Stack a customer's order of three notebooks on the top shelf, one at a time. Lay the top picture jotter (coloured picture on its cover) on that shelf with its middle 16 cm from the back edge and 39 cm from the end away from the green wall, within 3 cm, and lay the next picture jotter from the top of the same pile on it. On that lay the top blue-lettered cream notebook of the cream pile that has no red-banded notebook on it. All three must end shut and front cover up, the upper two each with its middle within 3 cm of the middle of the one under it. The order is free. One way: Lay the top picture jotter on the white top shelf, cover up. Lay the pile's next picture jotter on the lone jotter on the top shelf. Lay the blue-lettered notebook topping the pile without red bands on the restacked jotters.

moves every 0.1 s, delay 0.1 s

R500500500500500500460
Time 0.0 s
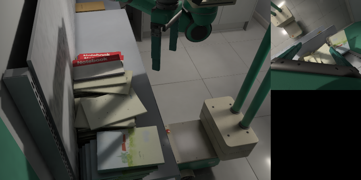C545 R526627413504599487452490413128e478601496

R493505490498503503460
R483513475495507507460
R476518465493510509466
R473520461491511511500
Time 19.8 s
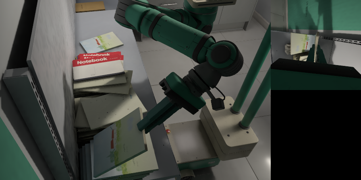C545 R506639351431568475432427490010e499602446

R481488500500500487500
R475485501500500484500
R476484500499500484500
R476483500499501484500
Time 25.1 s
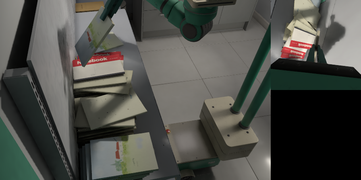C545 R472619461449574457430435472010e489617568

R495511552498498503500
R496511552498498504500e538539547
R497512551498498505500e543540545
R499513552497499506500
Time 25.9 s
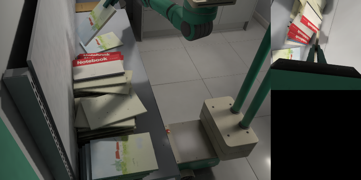C545 R469631507441562448442423473010e518660602

R497523548498499506500
R497525546498499505500
R497529543498498505500
R497534539499498504500
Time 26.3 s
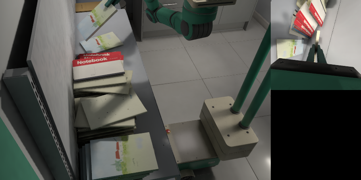C545 R468642528437555445450417475010e533687603

R497539530499498503500e535547488
R498543522499497502500e534543486
R499543516500497501500
R499540510500497500500
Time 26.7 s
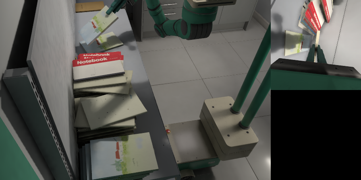C545 R467660541438551441454415474010e547709597

R500529505
R501517502
R500507500
hold
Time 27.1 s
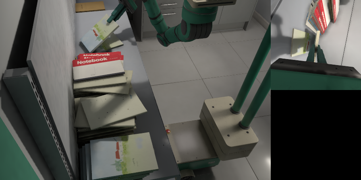C545 R467671543439552440454415473010e552721589

hold
hold
hold
R504510502500500501524
R508521505499500502500
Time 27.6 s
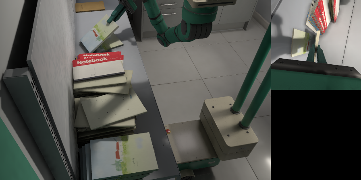C545 R467672543439552440455415473011e552722589

R509529506e527525482
R509532506499500501500e530524481
R508529505e520523478
R506523503e512518481
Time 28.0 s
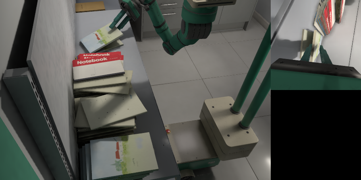C545 R471685545438549439457414474034e562732581

R510513505502500498500e514502499
R515504509503500495500e519487516
R519501512505500492500e522477527
R519501512505500491500e521473528
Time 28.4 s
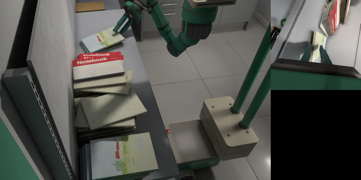C545 R476690548440554441453416472034e569734579

R512500508503500494500e513482518
Re504493506
hold
hold
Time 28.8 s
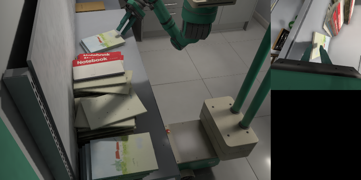C545 R480690551444560443447421469034e575727587

R500487484502500498527e504477520
R500475469504500496500e497458535
R499472462505499495500e482453535
R498473459505499495500
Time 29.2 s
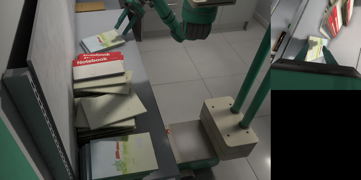C545 R480683542447565446444425465061e574717595

R498475457504500495500
R497477455504500495500
R497477453504500495500
R498478453504500495500
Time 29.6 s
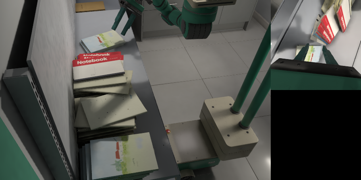C545 R479672523453574451438433460061e558694607

R499479453504500496500
R501480452504500496500
R500481450503500496500
R500482449503501496500
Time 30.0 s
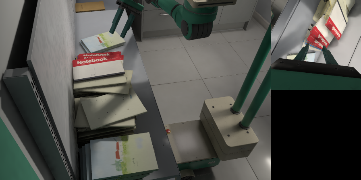C545 R479663502458580458433441456061e535665609

R501483448503501496500
R503484448502501497500
R506486449501502497500
R508489449501502498500e459455456
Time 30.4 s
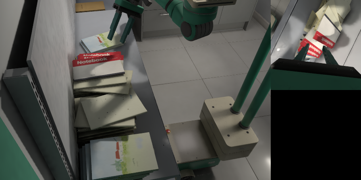C545 R480656479462584463428447454061e512637597

R511491449501502499500e462459452
R514494449501503500500e469458450
R517497450500504502500e474460448
R519499450499503503500e467477439
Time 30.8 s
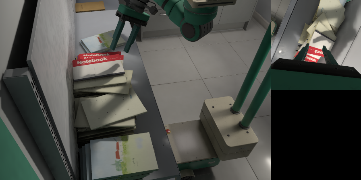C545 R486653456461586466425449457061e495616575

R522501451498503504500e464488433
R525503452497504505500e467491427
R528505455496504506500e473493423
R529508456495504507500e482489422
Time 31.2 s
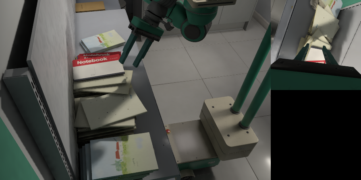C545 R496654434453582467427443463061e481607545

R528511459495504507500e496478427
R526512460495504508500e505476430
R520514462494504508500e501494427
R514517463495503507500e501504432
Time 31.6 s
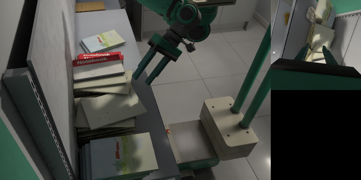C545 R508658416442573464432432472061e478599511

R507519466496502506500
R499518470496502505500
R486519477
R477519484
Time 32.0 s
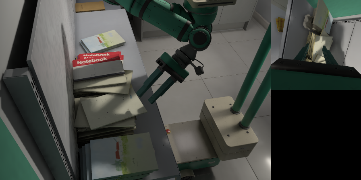C545 R510667401434565462438425479061e480600486

R478514489
R486509493
R494504497
hold
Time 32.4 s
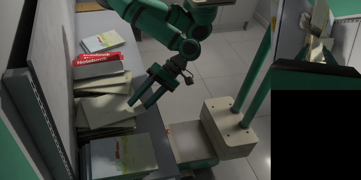C545 R502672397435565462437425479061e477605486

R500500500
R499500501
R499500501500500500460
R500499499500500501460
R501499496500500501460
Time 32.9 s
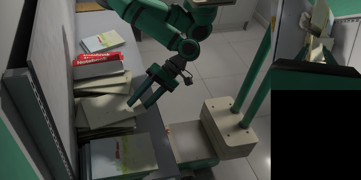C545 R501673397434565462437425479050e477605487

R502500496500500500490
R502501496500499498490
R503502495501499497490
R502502495501500497490
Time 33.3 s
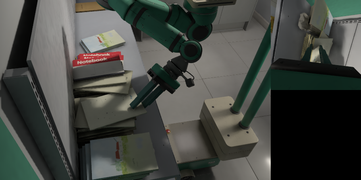C545 R502672396433563461440423480030e478605484

R503501490501503497500
R504500484501507497500
R508498476501512496500
R509493474501513496500
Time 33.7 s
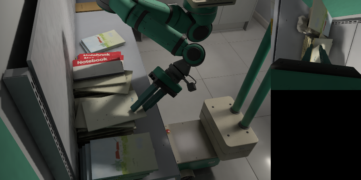C545 R503671391430563466438423484029e480604477

R505480487500505498500
R500465504500496500500e499488519
R493457513499490501490e485500536
R486456513499488502490e482504546
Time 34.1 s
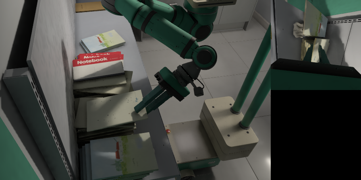C545 R505662386428563472437423489022e485600470

R478457514499486503491e484500557
R477460512499485504493e487500560
R484465508499491502494e494498540
R495471503e502494516
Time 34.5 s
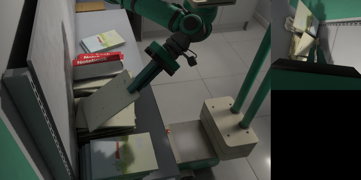C545 R497643392433559456444420478008e478601493

R500483500
R500494500500500501500
hold
hold
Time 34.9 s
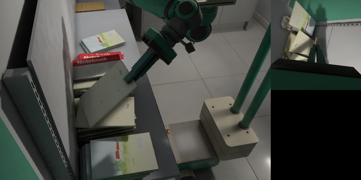C545 R495636393434559454445420476007e478599497

R496492516501499499500
R492484532502497497500
R490481541502496496500
R489482542502497496500e495514548
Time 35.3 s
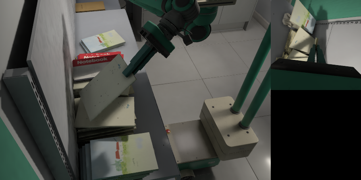C545 R494632400436561454443422474007e477600506

R487484546503497496500e495519548
R486487547503496495500
R485489548502496495500
R485492548502496494500
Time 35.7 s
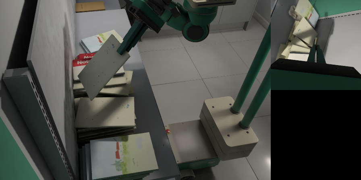C545 R488625419444568452440427468007e475608528

R485493549502496494500e512518557
R485494550502496495500e517517557
R486495552501497497500e521518556
R487498552500498497500e525519555
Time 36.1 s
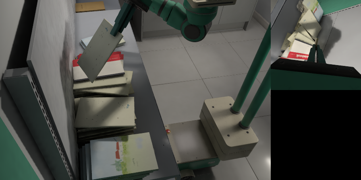C545 R482622441453573451436434462007e480618552

R490500553500498499500e524525549
R491502552499499501500e528526549
R492504552498500502500e536525551
R494506553498500503500
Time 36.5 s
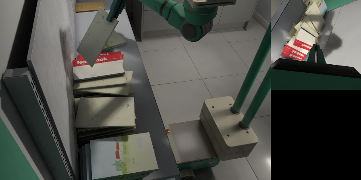C545 R477622465456574448436434460007e491629575

R496507552498501505500
R498508551498502506500
R499510550497502507500
R498513549497502507500e540546529
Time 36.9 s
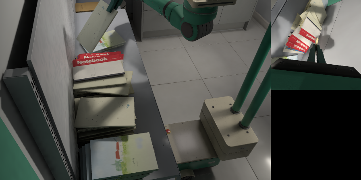C545 R475625488451568446440429464007e505646593

R498516548498502507500e549544528
R498519547498502507500e545549519
R498522545497502506500
R498525543498502506500
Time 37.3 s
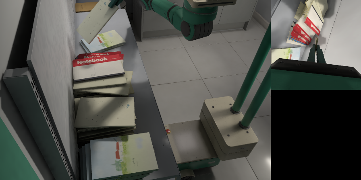C545 R474632509442560445448421469007e524669604

R498528540498502506500
R499533536498502504500
R499539532500501502500
R500544527501500502500e538548486
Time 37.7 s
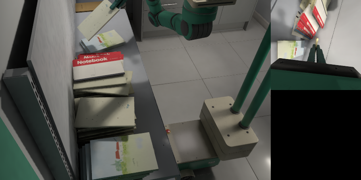C545 R474645528436553444454415474007e539696601

R500544521e538543485
R501539516
R502528509
R500517502
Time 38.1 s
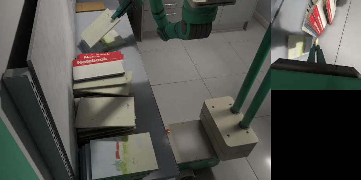C545 R474664538435551444455415473007e553717593

R499507500
R499502499
hold
hold
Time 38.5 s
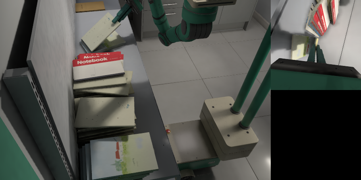C545 R474669538435552444455415473007e554721590

R500499500
hold
R500499501
hold
hold
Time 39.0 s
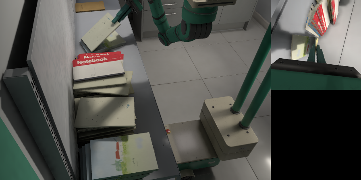C545 R473669538435552444455415473007e554721590

hold
R504509502500500500527
R507520505499500501500
R509530506499500502500e528530477
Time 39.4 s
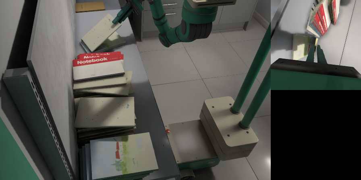C545 R475671539435552444455415473027e555722589

R509534505e532530474
R508530504500500501500e521528472
R506524503e512521476
R509514505501500498500e514504496
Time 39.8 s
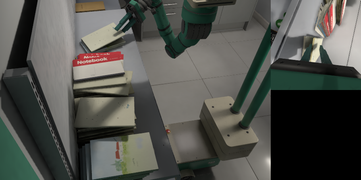C545 R478685541434549443458413474034e566736577

R513505509503500495500e519487517
R516501511505501492500e521475530
R517499511506501490500e522467535
R517487510505500492500e525454542
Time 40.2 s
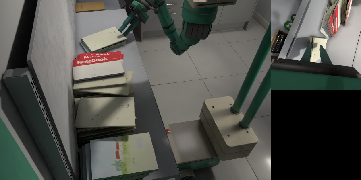C545 R484687545438558447450419470034e574733581

R517473510504499493500e521446544
R515463508503499494500e508443541
R511460506503500495500
R507466504502500496500
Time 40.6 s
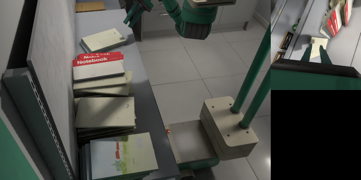C545 R491675549445567451442427465034e581710600

R504476502
R502487501500500499500
hold
hold
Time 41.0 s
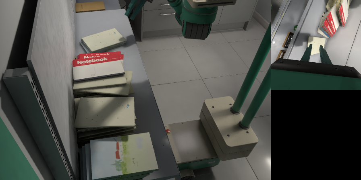C545 R493666550447570452439430464034e580696608

hold
hold
hold
R500501500
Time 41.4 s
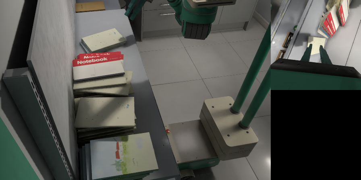C545 R492666550447570452439429464034e580696608

R501501501
R500500500
hold
hold
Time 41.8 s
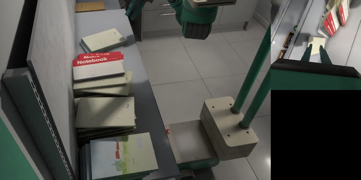C545 R493666550447570452439429464034e581696607

R499500499
hold
hold
R500500500
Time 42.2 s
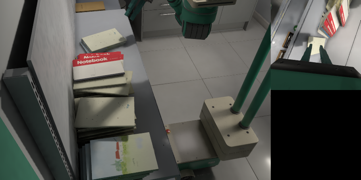C545 R493666550447570452439429464034e580696607

hold
hold
hold
hold
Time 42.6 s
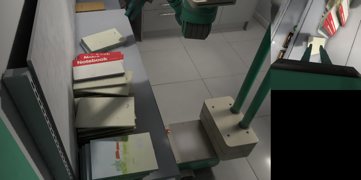C545 R493666550447570452439429464034e580696607

hold
hold
hold
hold
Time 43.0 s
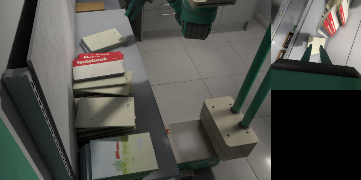C545 R493666550447570452439429464034e580696607

done
